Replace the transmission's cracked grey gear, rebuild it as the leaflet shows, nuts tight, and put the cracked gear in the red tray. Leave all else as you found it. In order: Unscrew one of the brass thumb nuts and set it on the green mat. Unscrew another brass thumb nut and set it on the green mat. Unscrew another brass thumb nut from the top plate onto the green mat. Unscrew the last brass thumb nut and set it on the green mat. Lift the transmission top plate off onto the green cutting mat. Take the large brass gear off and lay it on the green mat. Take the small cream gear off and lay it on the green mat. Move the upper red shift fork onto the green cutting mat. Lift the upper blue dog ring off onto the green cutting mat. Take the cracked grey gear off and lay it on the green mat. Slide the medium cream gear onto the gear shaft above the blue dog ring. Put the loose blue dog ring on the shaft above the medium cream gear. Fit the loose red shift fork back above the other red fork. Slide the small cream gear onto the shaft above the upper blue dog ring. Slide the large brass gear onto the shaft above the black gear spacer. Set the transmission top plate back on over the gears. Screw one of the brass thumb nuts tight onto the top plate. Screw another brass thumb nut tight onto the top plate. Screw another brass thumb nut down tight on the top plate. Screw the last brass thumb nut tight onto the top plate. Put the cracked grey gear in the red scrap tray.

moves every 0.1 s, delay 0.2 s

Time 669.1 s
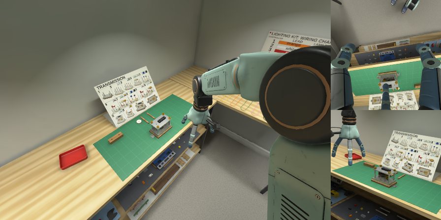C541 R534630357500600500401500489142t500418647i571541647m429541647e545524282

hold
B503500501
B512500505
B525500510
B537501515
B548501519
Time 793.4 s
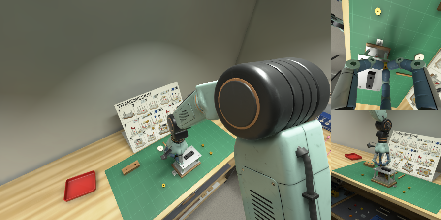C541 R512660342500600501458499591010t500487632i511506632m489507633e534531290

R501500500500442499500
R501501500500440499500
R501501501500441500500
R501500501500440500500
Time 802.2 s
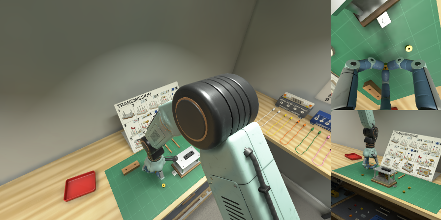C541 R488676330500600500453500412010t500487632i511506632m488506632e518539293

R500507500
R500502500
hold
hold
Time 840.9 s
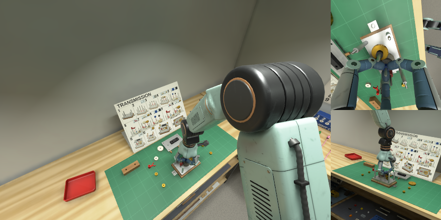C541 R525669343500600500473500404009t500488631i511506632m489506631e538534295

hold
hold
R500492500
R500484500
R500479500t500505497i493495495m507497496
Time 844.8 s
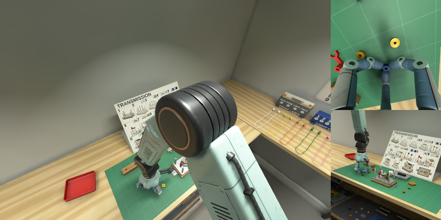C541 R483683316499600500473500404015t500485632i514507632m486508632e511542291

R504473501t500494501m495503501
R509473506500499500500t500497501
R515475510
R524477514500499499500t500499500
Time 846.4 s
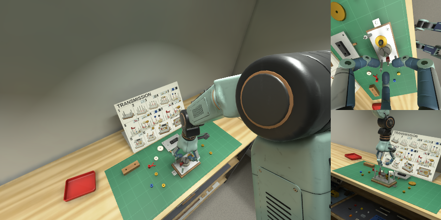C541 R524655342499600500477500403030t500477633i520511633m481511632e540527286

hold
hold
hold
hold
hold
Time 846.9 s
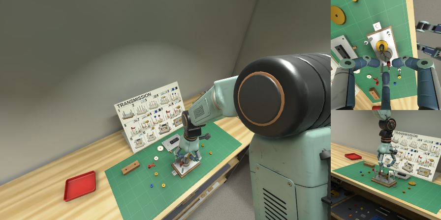C541 R525657343500600500477500403030t500477633i520511633m481511632e540528288

R499508500
R499517500
R500521501
R500520501
R500519500
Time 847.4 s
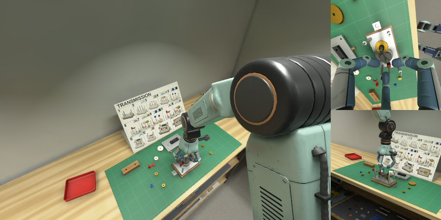C541 R525660343500600500477500403030t500477633i520511633m481511632e539530290

R500516500
R500509500
Rm499500500
hold
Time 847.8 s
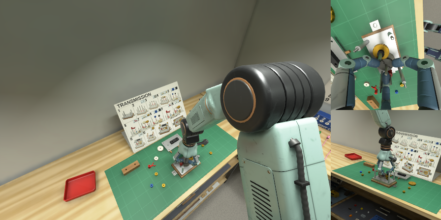C541 R525669343500600500477500403030t500477633i520511633m481511632e538535295

Rm498501501
R500501500500500500500t500505500i496498500m503499501
hold
Rt500505500i498499500
Rt500500499i497499498m502499499
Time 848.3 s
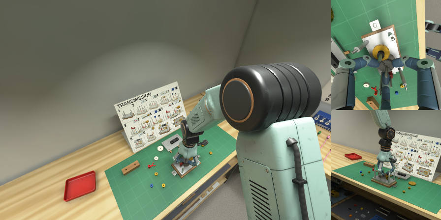C541 R525669343499600501477500403028t500478633i520511633m481510632e538535296

Rt500502497i495497496m504498497
hold
hold
Rt500503499m505498498
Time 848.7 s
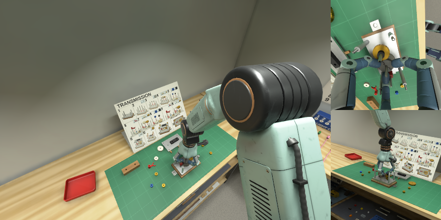C541 R525669343499600501477501403027t500479633i519511633m481510632e538535295

Rt500504498i494496497m506497497
hold
hold
R500492500
R500482500
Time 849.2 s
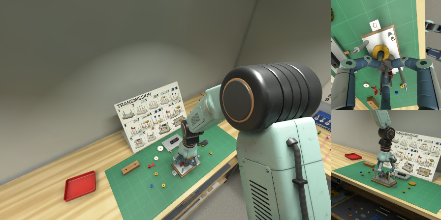C541 R525669343499600501477500403026t500479632i519511632m481510632e538535296

R500475500500502500500
R500473500500504500500
R503477502500505500500
R507484505500506500500
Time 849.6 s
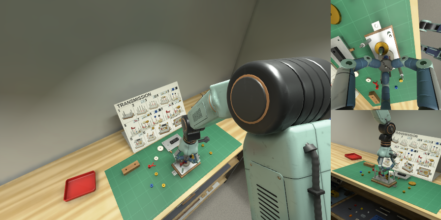C541 R525661343499600501476501403026t500479632i518511632m481510632e539531291

R515492511499507500500
R524496517499507500500
R532498522500506500500
R537499527500506500500
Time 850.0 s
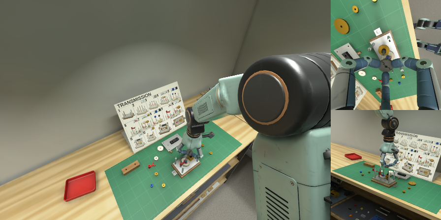C541 R530655346499600500466500406026t500479632i518511632m481510632e542528288

R541503529500507499500
R542509529500507499500
R542515529501506500500
R541519529501506500500
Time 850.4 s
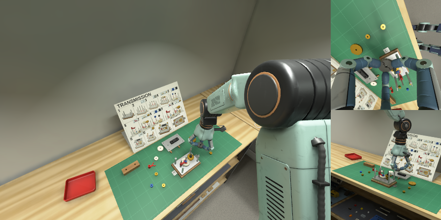C541 R547656358499600500457500410026t500479632i518511632m481510632e548532294

R540521528501507499500m507498496
R536523526500507499500
R528524520500507499500
R519524513501506500500
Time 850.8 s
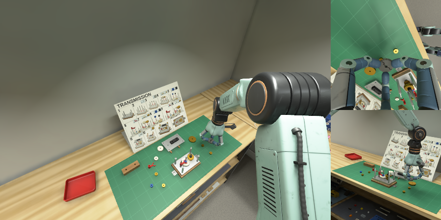C541 R564664370499600500448500414026t500479632i518511632m481510632e556542304

R509526507501505500500
R503528502501505500500
R500523501
R500516500
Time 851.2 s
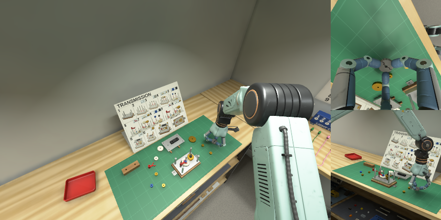C541 R571676375499600500441499419026t500479632i519511632m481510632e561553312

R500508500
hold
hold
Rt500503499i496497498m505498498
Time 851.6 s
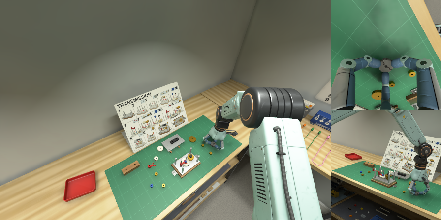C541 R571681375499600501440500420026t500479632i519511632m481510632e561557314

Rt500501499i499499499m502499499
Rt500499500i501501500m499501500
Rt500497500i503502500m497502500
hold
Rt500497500
Rm499501501
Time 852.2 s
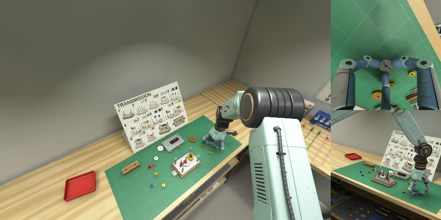C541 R571681375499600501440500420028t500478632i519511632m481511632e561557314

hold
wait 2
R500491500
R499480500
R496475499500498500500
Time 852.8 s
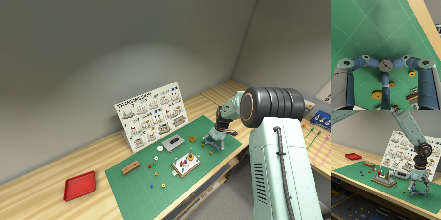C541 R571681375499600501440500420034t500475632i522512633m478512633e561557314

R493475499500496500500t500499500i501501500m499501500
R485476499500493500500
R477478498500491500500
R468481497499490500500
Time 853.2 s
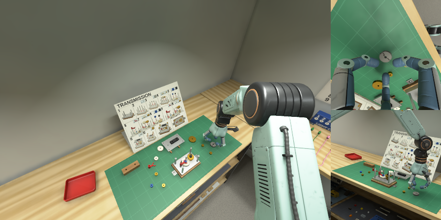C541 R570673375499600501441500419034t500475632i522512633m478512633e560551311

R460481497499490500500
R454482497500491500500
R451483496500491500500
R455487497500490500500
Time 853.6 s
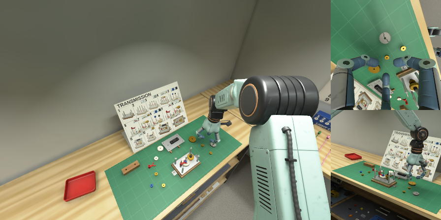C541 R557663374499600501454500411036t500474632i523513633m477513633e553545307

R462492497500490500500
R463498498500490500500
R463504497500491501500
R458510497500491501500
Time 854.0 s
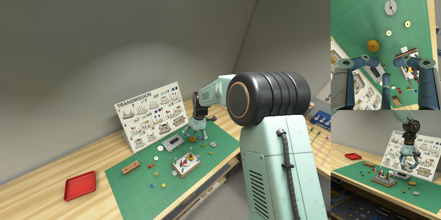C541 R537657373500600501468501405036t500474632i523513633m477513633e544542303

R454513496500490500500
R452515496500490500500
R450516496500491500500
R451516496500491500500
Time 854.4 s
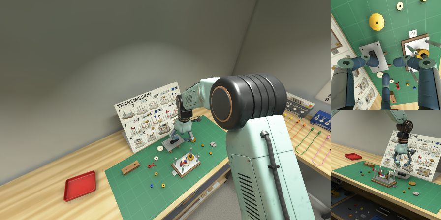C541 R521660371500600501480501402036t500474632i523513633m477513633e536544304

R456516497500491501500
R466518498500492501500
R477519498500494501500
R486520499
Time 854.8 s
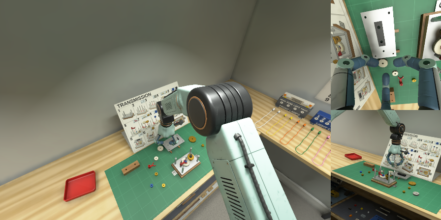C541 R500666370500600501494501400036t500474632i523513633m477513633e525551307

R494519500
R499511500
hold
hold
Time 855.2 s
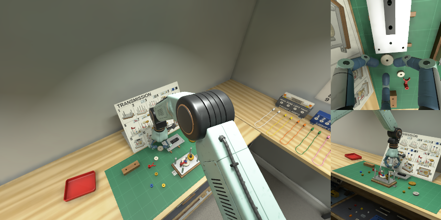C541 R491675369500600500501500400036t500474632i523513633m477513633e521557309

R500500500
R500502500
R500507498
R501513497
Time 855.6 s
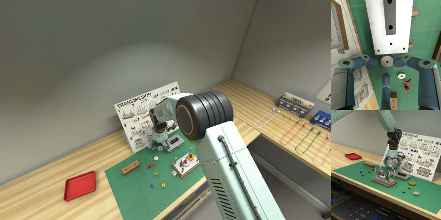C541 R491677369499600500501500400036t500474632i523513633m477513633e521557309

R501515498
R501514499
R500508500
Rt500499501
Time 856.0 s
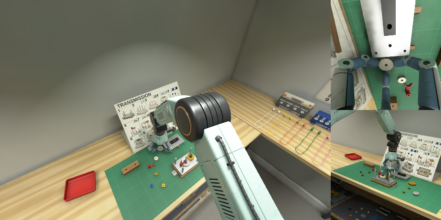C541 R492680368499600500501500400036t500474632i523513633m477513633e520560310

hold
Rt500505500i497496500m504497500
hold
Ri497497500
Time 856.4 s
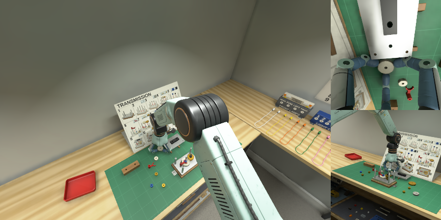C541 R491683368499600500501500400036t500474632i522514632m477513632e520561311

Rt500498500i501499500m500500501
Rt500502498i496497497m504497497
Rt500506496i491494494m509495494
Rt500509495i488493492m512493492
Rt500508496i489493494m511494494
hold
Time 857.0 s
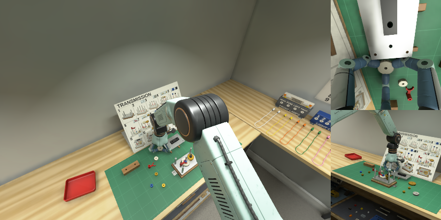C541 R491683368499600500501500400028t500478632i519511631m481511631e520561311

hold
R500491500
R500481500
R501473499500502500500
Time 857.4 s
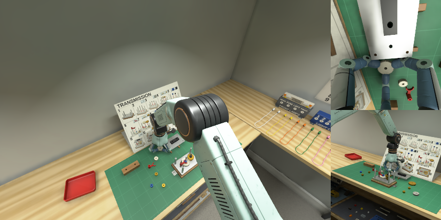C541 R492683368499600500501500400027t500478632i518511631m482510631e520561311

R503470497500504500500
R509470493500505500500
R516473488500505499500
R525473481500505500500
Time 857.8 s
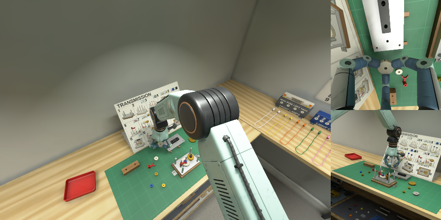C541 R493671367499600501497501400027t500478632i518511631m482510631e522554307

R533475476499505500500
R537479472499505500500
R538485471499505500500
R537491471499505499500
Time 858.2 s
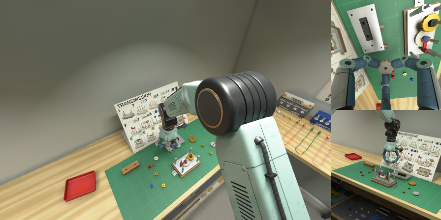C541 R504660359499600501490501401027t500478632i518511631m482510631e529541299

R535496473499505499500
R529501479499505499500
R523504483499505500500
R513508490500503500500
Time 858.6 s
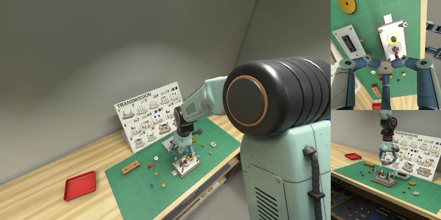C541 R518656348499600501483501401027t500478632i518511631m482510631e537531290

R506511495
R502508498499500499500
hold
hold
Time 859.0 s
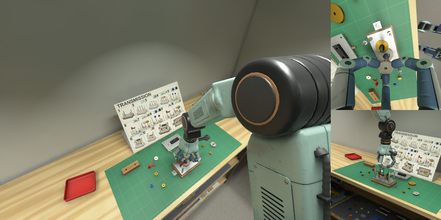C541 R525660342499600501478501402027t500478632i518511631m482510631e540529289

hold
hold
hold
R499500501
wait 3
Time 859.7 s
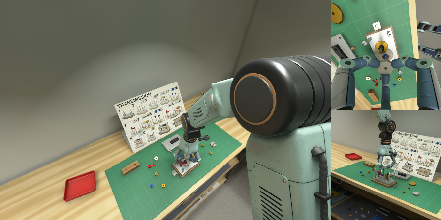C541 R525660342500600500478500402027t500478632i518511631m482510631e539530290

hold
R500501500
R500502500m509493495
R500504500
R500505499
R500506499
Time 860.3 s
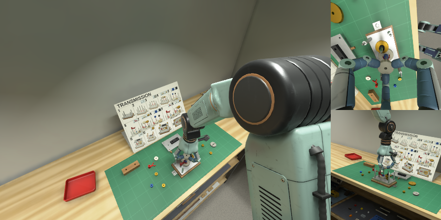C541 R525661343500600500478500402027t500478632i518511631m481510631e539530290

R500506500
R500505500
R500505500
R500505500
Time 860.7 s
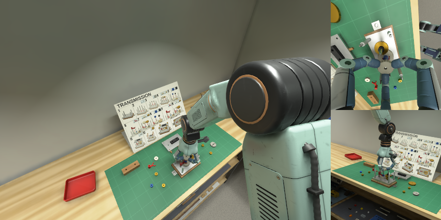C541 R525663343500600500478500402027t500478632i518511631m481510632e539531291

R500505500
R500505500i490493494m510494494
R500506500
R500506500
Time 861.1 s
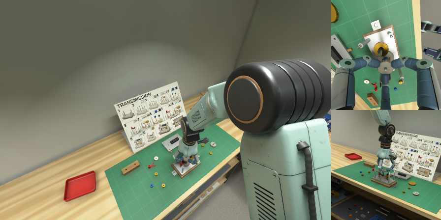C541 R525665343500600500478500402027t500478632i518511631m481510632e539532293

R500505500
R500505500
R500504500
hold
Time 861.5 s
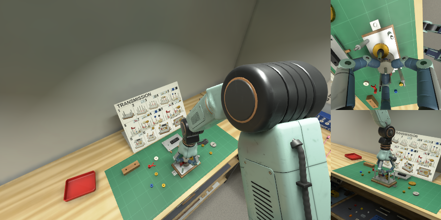C541 R525668342500600500478500402027t500478632i518511631m481510632e538534294

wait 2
Rt500504498i495496497m505497497
R500499500t500501500i499500500m501500500
Rt500498500i502501500m498501500
Rt500496500i503502500m497502500
Rm497502500
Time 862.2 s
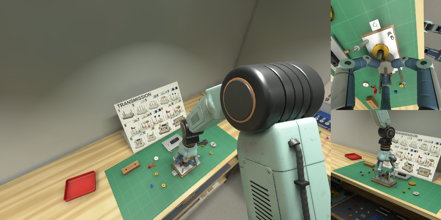C541 R525668342500600500478500402028t500477632i519511632m481510632e538534295

Ri502501500m498501500
Rm498501500
hold
hold
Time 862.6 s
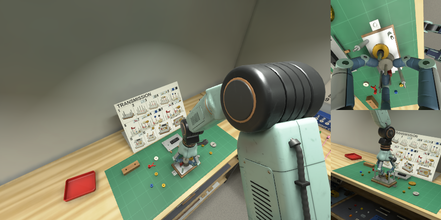C541 R525668342500600500478500402035t500474632i521513632m478512632e538534295

R500490500
R500480500t500506501i497498501m503499501
R499477500501498500500m504499501
R498480499500495500500i496498500
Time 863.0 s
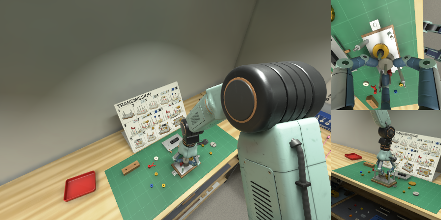C541 R525667342500600500478500402036t500473632i522513632m477512632e538533294

R492486495500493500500t500503500i496497500m505498500
R485491491500493500500t500503500i496497500m505497500
R477496486500494500500t500503500
R471498482500494500500t500500499i498499499m502499499
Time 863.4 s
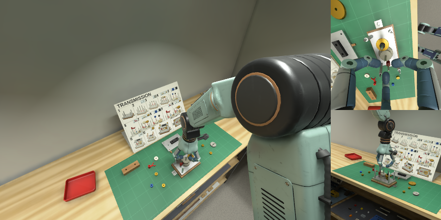C541 R523658342500600501485501401027t500479633i518511632m481511633e539529288

R465500479499493500500t500504497i494497496m506497496
R461502477499493500500t500501499i497499499m503498499
R458509475500493500500t500504498i495497497m506497497
R458516474500494501500t500498502i502501502m498501502
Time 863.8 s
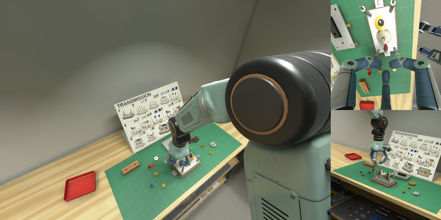C541 R511657334500600501494501400018t500482632i514508631m486508632e534527284

R459521474500494501500t500499502m497502502
R462522477500493501500
R469524482500493501500i502501501m498501501
R478524487500494501500
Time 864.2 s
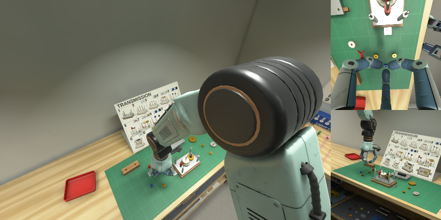C541 R493663323500600501504501400015t500483632i513507631m487508632e525529284

R488523492
R495520497
R499512499
R500503500500500500500
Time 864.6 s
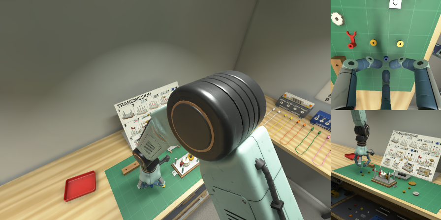C541 R483673317500600501513501401018t500483633i515508632m486509632e516535287

hold
hold
R500508499
R500515499
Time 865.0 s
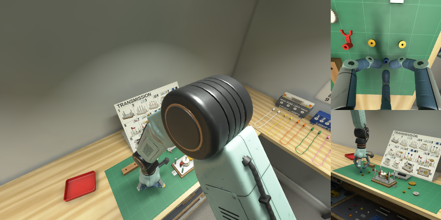C541 R482676317500600501512501401018t500483633i515508632m486509632e514537288

R500516500
R500513500
R500508500
hold
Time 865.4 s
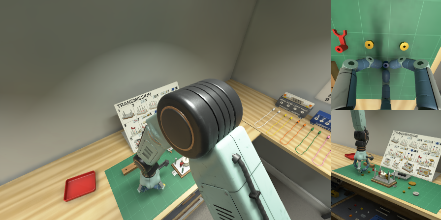C541 R482680316500600501512501401018t500483633i515508632m486509632e512541290

Rt500505500i496498500m504498500
hold
Rm504498500
Rt500499500i500500501m499500500
